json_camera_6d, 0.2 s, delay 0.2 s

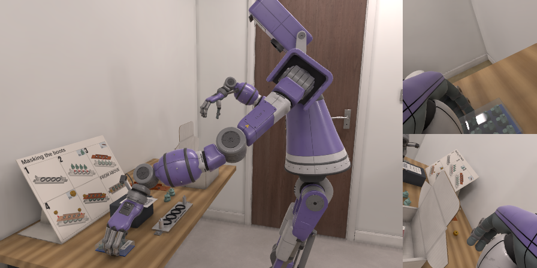R 56 -102 1626, -14 99 10, -85 -7 -52, 68, tips 15 5 125, 21 88 126, 4 89 126, -13 89 122. L -260 335 879, -18 95 25, 33 -18 92, 52, tips 15 -12 125, 21 -78 126, 4 -78 126, -12 -78 122. Base. Camera 511, -1 -98 -19
{"right": {"position": [0.056, -0.102, 1.626], "rotation": [0.510, 0.157, -0.846, -0.849, -0.068, -0.524], "gripper": 0.068, "thumb": [0.015, 0.005, 0.125], "index": [0.021, 0.088, 0.126], "middle": [0.004, 0.089, 0.126], "ring": [-0.013, 0.089, 0.122]}, "left": {"position": [-0.260, 0.335, 0.879], "rotation": [-0.924, -0.256, 0.283, 0.334, -0.182, 0.925], "gripper": 0.052, "thumb": [0.015, -0.012, 0.125], "index": [0.021, -0.078, 0.126], "middle": [0.004, -0.078, 0.126], "ring": [-0.012, -0.078, 0.122]}, "base": [0.000, 0.000, 0.000]}

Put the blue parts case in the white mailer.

{"right": {"position": [0.056, -0.102, 1.626], "rotation": [0.510, 0.157, -0.846, -0.849, -0.068, -0.524], "gripper": 0.068, "thumb": [0.015, 0.004, 0.125], "index": [0.021, 0.087, 0.126], "middle": [0.004, 0.089, 0.126], "ring": [-0.013, 0.089, 0.122]}, "left": {"position": [-0.252, 0.274, 0.885], "rotation": [-0.903, -0.267, 0.337, 0.390, -0.177, 0.904], "gripper": 0.037, "thumb": [0.016, -0.024, 0.124], "index": [0.021, -0.072, 0.125], "middle": [0.004, -0.074, 0.125], "ring": [-0.012, -0.076, 0.122]}, "base": [0.000, 0.000, 0.000]}
